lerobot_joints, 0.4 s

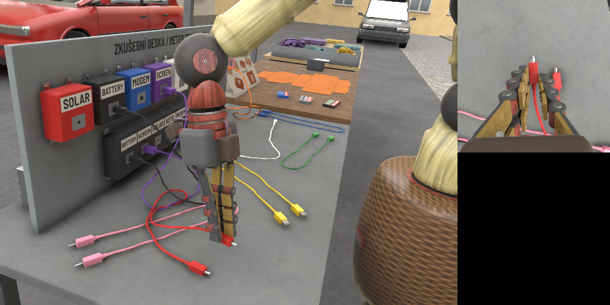R joints -24 20 33 75 13 59 -132, 560 296 71, -18 13 -97, 52 85 2, 12. Torso joints 107. Base. Camera 539 814 435, 3 -92 -39, -99 -7 8
{"j1.pos": -23.9, "j2.pos": 19.7, "j3.pos": 33.5, "j4.pos": 75.2, "j5.pos": 13.3, "j6.pos": 58.6, "j7.pos": -132.3, "grip.pos": 9, "t1.pos": 107.3, "forward.pos": 0.0, "left.pos": 0.0, "turn_left.pos": 0.0}

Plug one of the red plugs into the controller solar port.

{"j1.pos": -17.9, "j2.pos": 7.9, "j3.pos": 34.8, "j4.pos": 84.9, "j5.pos": 17.5, "j6.pos": 52.7, "j7.pos": -113.5, "grip.pos": 7, "t1.pos": 107.3, "forward.pos": 0.0, "left.pos": 0.0, "turn_left.pos": 0.0}
